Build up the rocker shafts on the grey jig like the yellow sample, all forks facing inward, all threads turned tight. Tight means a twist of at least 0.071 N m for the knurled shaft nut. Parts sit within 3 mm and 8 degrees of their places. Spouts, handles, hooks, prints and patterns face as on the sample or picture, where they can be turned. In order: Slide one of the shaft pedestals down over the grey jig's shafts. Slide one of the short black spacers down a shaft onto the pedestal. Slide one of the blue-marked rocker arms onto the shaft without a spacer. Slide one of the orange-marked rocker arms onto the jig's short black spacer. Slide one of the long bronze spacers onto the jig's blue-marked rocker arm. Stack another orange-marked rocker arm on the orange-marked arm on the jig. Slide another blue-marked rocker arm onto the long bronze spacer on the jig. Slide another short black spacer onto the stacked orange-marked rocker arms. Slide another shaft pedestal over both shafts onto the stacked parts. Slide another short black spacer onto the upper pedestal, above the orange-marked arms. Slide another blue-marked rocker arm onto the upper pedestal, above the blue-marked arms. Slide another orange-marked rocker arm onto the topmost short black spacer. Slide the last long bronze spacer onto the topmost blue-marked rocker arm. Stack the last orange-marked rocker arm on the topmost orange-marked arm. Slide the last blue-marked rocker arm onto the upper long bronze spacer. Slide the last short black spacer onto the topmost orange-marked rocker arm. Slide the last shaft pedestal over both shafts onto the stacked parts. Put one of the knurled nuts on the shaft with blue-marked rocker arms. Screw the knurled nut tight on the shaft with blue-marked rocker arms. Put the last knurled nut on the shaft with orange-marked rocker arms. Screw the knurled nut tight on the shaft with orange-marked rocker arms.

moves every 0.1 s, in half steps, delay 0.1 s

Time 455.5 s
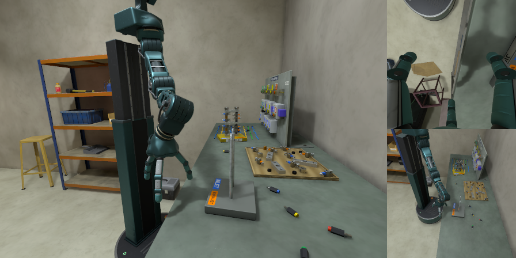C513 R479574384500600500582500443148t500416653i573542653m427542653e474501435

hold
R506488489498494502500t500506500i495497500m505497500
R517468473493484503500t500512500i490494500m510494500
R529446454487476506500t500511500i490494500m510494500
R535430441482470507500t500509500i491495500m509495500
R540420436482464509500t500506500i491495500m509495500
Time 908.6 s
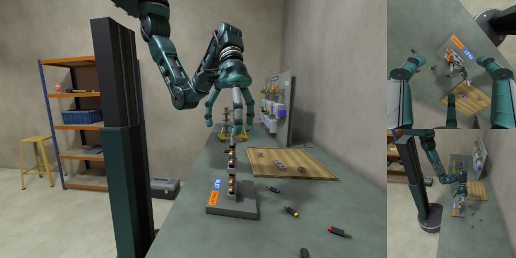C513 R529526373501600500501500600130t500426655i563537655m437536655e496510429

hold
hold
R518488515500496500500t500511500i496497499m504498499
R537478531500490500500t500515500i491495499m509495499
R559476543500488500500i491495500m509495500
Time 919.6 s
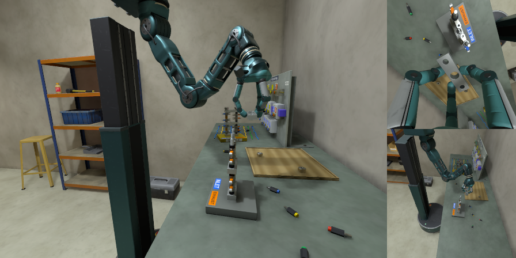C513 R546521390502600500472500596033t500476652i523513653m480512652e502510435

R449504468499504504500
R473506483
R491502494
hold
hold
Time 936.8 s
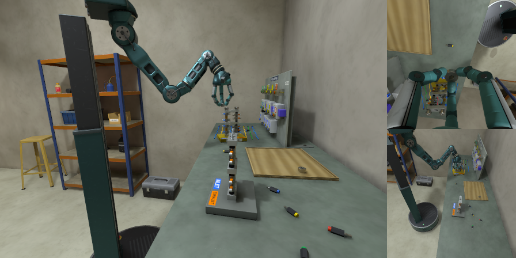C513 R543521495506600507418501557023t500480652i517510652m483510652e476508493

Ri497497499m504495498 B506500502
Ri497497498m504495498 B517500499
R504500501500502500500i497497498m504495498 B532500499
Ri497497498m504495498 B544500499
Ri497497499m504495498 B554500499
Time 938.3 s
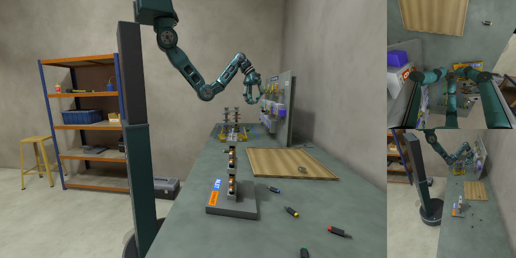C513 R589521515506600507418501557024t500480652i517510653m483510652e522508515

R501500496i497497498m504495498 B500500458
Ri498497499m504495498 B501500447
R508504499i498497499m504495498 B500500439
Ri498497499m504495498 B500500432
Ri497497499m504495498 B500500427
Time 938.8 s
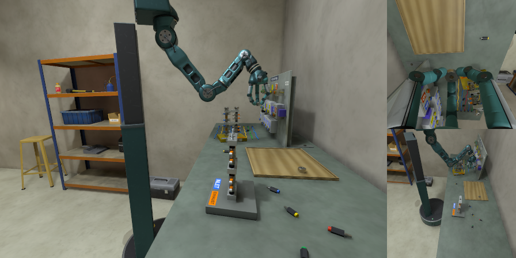C513 R590522489507600505430501572024t500480652i517510652m483510652e523508503

Ri497497499m504495498 B500500424
Ri497497498m504495498 B500500425
R502500500i497497498m504495498 B500500427
Ri497497498m504495498 B500500431
Ri498497499m504495498 B500500438
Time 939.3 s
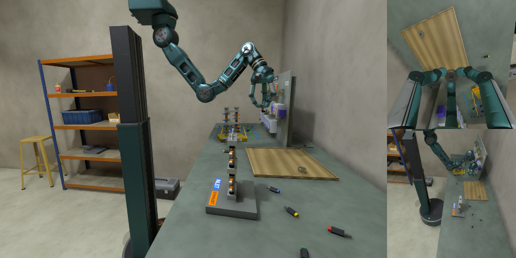C513 R580521451508600503453501588023t500480652i517510652m483510652e521508483

Ri498497499m504495498 B500500448
R498498502i498497499m504495498 B500500458
Ri497497499m504495498 B500500470
R501500504i497497499m504495498 B500500483
R503500505i497497499m504496498
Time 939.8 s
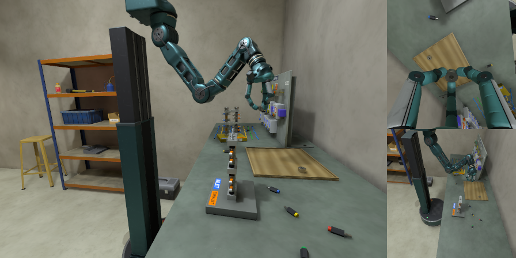C513 R570521431509600502468501595024t500480652i517510653m483510652e517508471

Ri497497498m504496498
Ri497497498m504495498
Ri497497498m504495498
Ri498497499m504495498
R500500500i498497499m504495498
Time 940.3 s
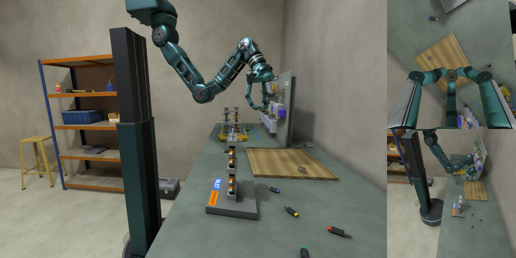C513 R571521431509600502469501595023t500480652i517510652m483510653e517508470

Ri498497499m504495498
Ri497497499m504495498
Ri497497499m504495498
Ri497497499m504496498
R493498493i497497498m504496498
R476496473500502502500i497497498m504495498
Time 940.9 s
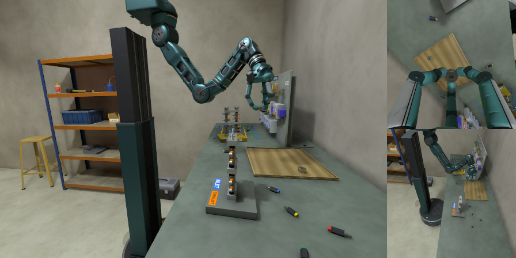C513 R571521431509600502469501595024t500480652i517510653m483510653e517508470

R456494451499502504500i498497498m504495498
R440490430499504504500i498497499m504495498
R429490420499504506500i498497499m504495498
R428492418499504506500i498497499m504495498
R428496418499506506500i497497499m504496498
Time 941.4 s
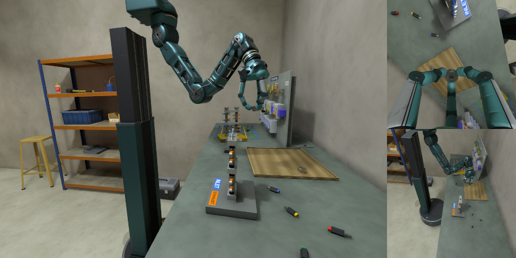C513 R558520417505600501471500596024t500480652i517510653m483510653e513507463

R428500418499506506500i497497499m504495498
R433506425497504506500i497497498m504495497
R442510439497502504500i497497498m504495497
R459512458499502504500t500505498i497497498m504495497
R479506480i497497499m504495498
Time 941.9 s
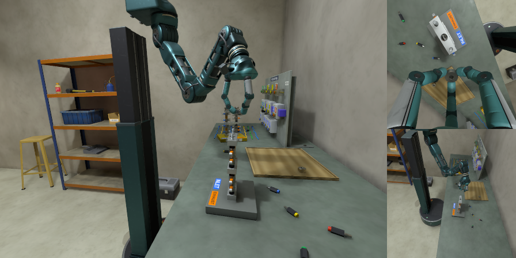C513 R540520396501600500475500597023t500480652i517510652m483510652e505506453

Ri497496499m504495498
R502500502498500500500i496496498m505495498
Ri496496498m505495498
Ri496496498m505495498
Rt500504498i498497499m504496498
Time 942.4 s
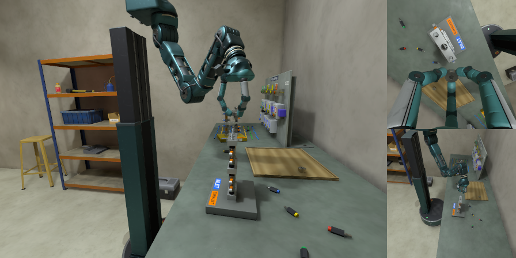C513 R537521393500600500475500597023t500480652i517510653m483510652e503506452

Ri498497499m504495498
Ri498497498m504495497
Ri498497498m504495497
Ri498497499m504496498
R498500498i498497499m504496498
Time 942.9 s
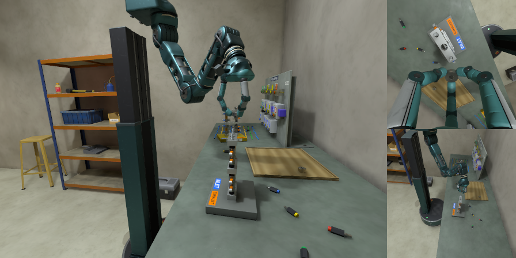C513 R537521393500600500475500597023t500480652i517510652m483510652e503506452

R493506493i497497499m504496498
R488514486i497497498m504495498
R487522483502500500500i497497499m504495498
R487526483i497497499m504495498
R492524490i497497499m504495498
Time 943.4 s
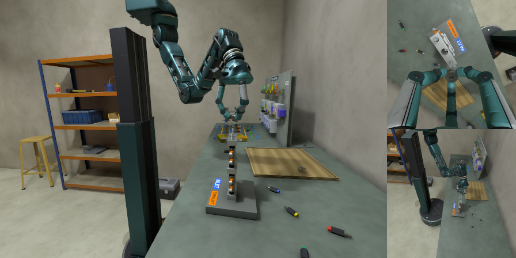C513 R535524391500600500475500597023t500480652i517510652m483510652e502506451

R496518497i497497498m504495498
R498510500i497497498m504495498
Ri497497498m504495497
Ri498497499m504495498
Ri498497499m504495498
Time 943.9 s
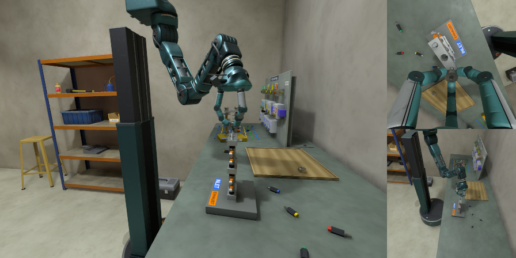C513 R534529389500600501475499597023t500480652i517510652m483510652e500508452

Ri498497499m504496498
Ri497497499m504495498
Ri497497499m504495498
Ri497497499m504495498
Ri497497498m504495498
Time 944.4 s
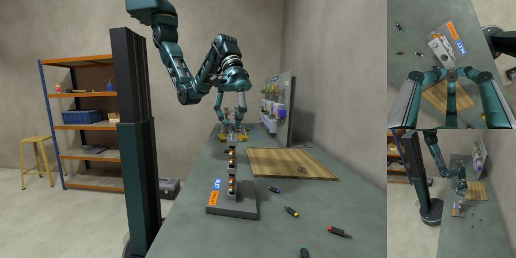C513 R534529389500600501475499597023t500480652i517510653m483510652e500508452

Ri497497498m504495498
R500500500i497497499m504495498
R500504500i498497499m504495498
R500508502i497497499m504495498
R500514502i497497498m504495498
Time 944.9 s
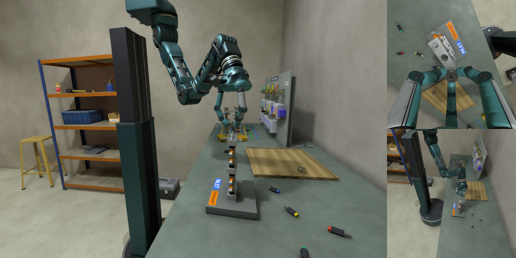C513 R534529389500600500475499597024t500480652i517510653m483510652e500508452

R500516500i497497498m504495498
R500514500i497497498m504495498
R500510500i497497499m504495498
Ri497497499m504496498
Ri497497498m505495497
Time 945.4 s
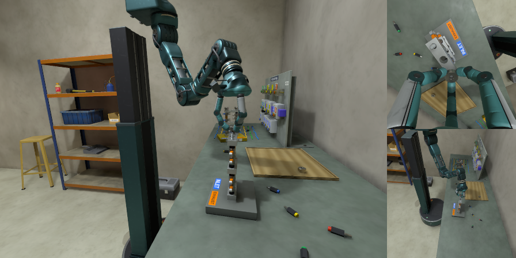C513 R534532389500600500475500597023t500480652i517510652m483510652e499509453

Rt500505498i496496498m505495497
Ri495496497m506494497
Ri495496498m505494497
Ri495496498m505494497
R502502500500512500500i495496498m505494497
R502502500500544500500i495496498m505494497
R500504502500568500500i495496498m505494497
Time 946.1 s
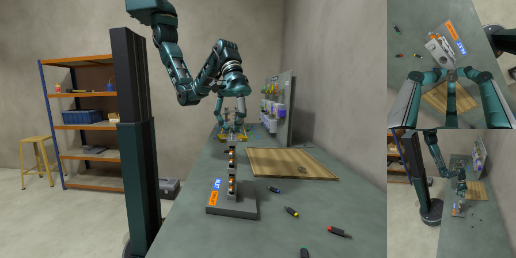C513 R534532389500600500483500599023t500480652i517510652m483510652e499509454

R502502502500578500500i496496498m505494498
R502502500500578500500i496496498m505494497
R502504500500578500500i496496498m505494497
R502502502500568500500i495496498m505494497
R502502500500538502500i496496498m505494497
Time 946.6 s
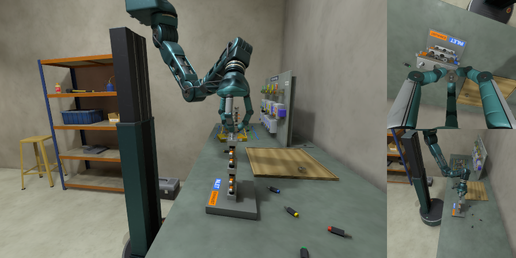C513 R534532389501600500552500586023t500480652i517510652m483510652e506505452

Ri496496498m505494497
Ri496496498m505494497
Ri496496498m505494498
Ri496496498m505494498
Ri496496498m505494497
Rt500503499i497497499m503497498
Rt500501500i499500500m501499500
Rt500499500i501500500m499500500
Rt500498500i501501500m499501500
Ri502501500m498501500
hold
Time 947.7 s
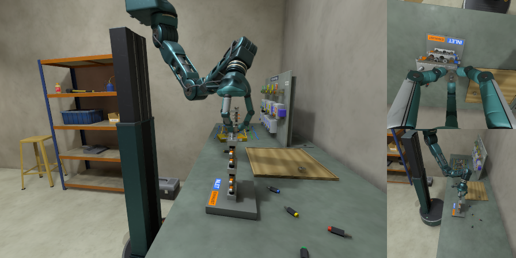C513 R534532389500600499560500580026t500478652i518510652m482511652e508503450

hold
R500498500
R500492502
R500484500
R500478500500482500500
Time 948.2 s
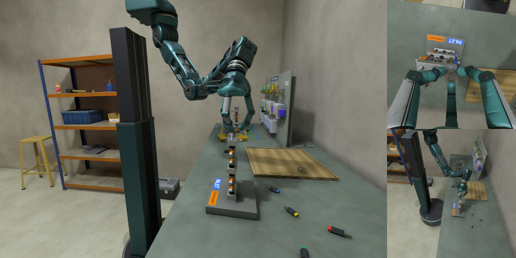C513 R534532389500600500560500580028t500478652i519511652m480511652e508503450

R500478500500436500500
R500484500500416500500i501500500
R498492500500448500500t500499500m499500500
R498498500500484500500
R500500500
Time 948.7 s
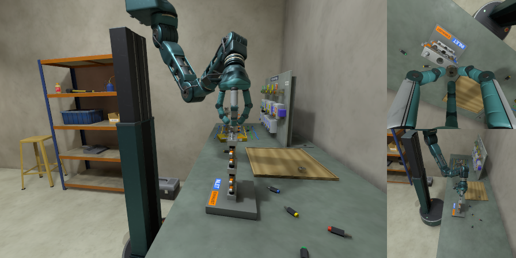C513 R534528389500600500520500598029t500477652i520511652m480511652e505505451

hold
hold
hold
R500500502
hold
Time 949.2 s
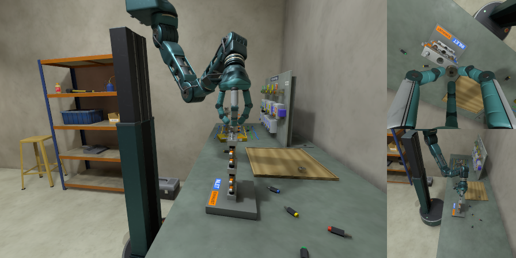C513 R534528389500600500520500598030t500477652i520512652m480512652e504505452

hold
R500502500500450500500t500501500i499499500m501499500
R500504500500410500500t500504500i496498500m504498500
R498510500500432498500
R498514500500484498500t500504500i496497500m504498500
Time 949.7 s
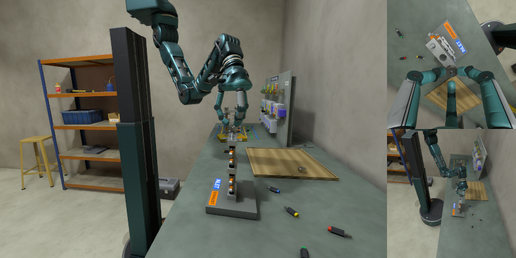C513 R534528389500600500480500598026t500479652i518510653m482511652e501507452

R500512502500546500500t500501500i499499499m501499499
R502504500500594500500t500506497i491495495m509495495
R504502501500614500500t500505498i494496497m507496497
R502500500500610500500
R500492500500570502500m504498499
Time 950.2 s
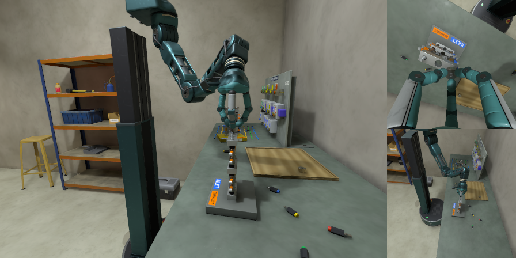C513 R534530390501600500542500591017t500482651i514508651m486508651e505505452

R500486500500518502500
R500488500500456500500i495497498m504497498
R500494502502408500500t500502500m504498499
R498500502500386500500t500503499i496498498m504498498
R498502500498388500500t500498501i502501501m498501501
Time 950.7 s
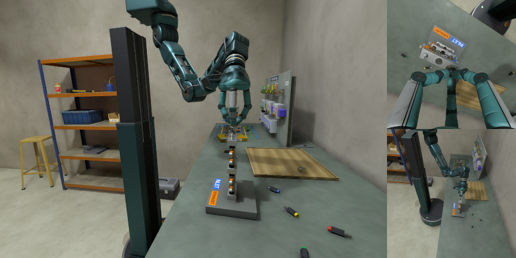C513 R534528390500600501518499598006t500487650i509505649m491505649e505505451

R498510498498430500500t500496502i506504503m494503503
R500514498500478500500i506504504
R502512500500502500500
Ri503502502
R502500498500500500500i504502502m496502502
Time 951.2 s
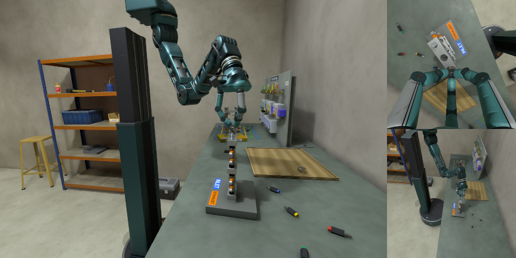C513 R534529389500600499477501597012t500483652i511507651m489506651e500508453

Ri504503503m495503503
Ri504503502
Ri504502502m499500500
hold
Ri504502502m501499499
R498502502502500500500
R496500501
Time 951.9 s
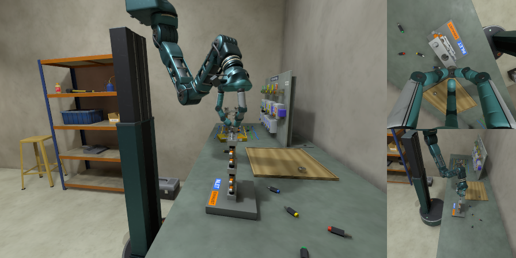C513 R534529389500600499476501597017t500483652i513508652m485509652e500508453

R496504501502500500500
R498512502502502500500i499500500
R500512502500540500500i498499499
R500506502500588500500
R502506500502612502500t500500501i498499499
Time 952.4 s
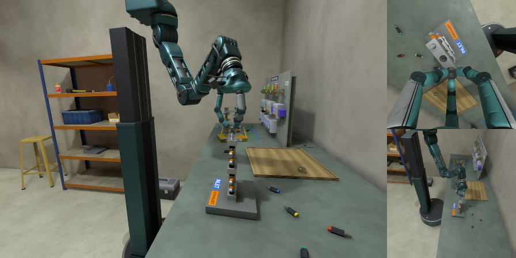C513 R534530389500600500487500599018t500483652i516509653m485508652e501508453

R502506500502616502500
R500498500500580502500
R500490500i498499499m501500501
R500490502500468500500t500501500
R500494502500414500500
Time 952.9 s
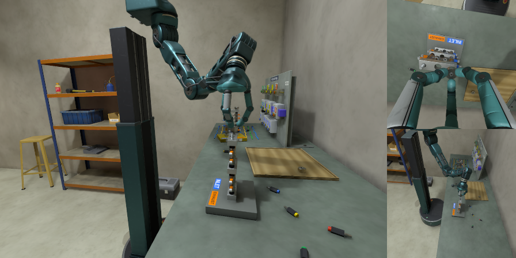C513 R534529389500600500559500581017t500483653i515508653m485508652e508502449

R498498502500388500500
R498500500500386500500m500500499
R498508498498422500500t500499500
R500516498
R502514500500534500500
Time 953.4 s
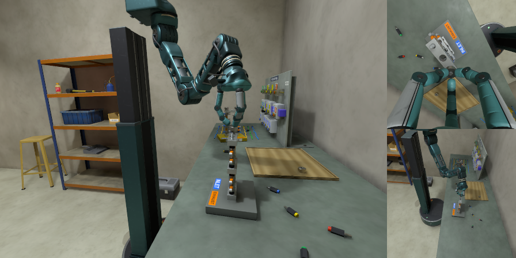C513 R534529389500600500478500598016t500484653i514508652m486508652e500508452

R500510502502588500500
R502510500502614500500i501500500m499500501
R502508500502618500500
R500500500502582502500i501500501m499501502
R500492500
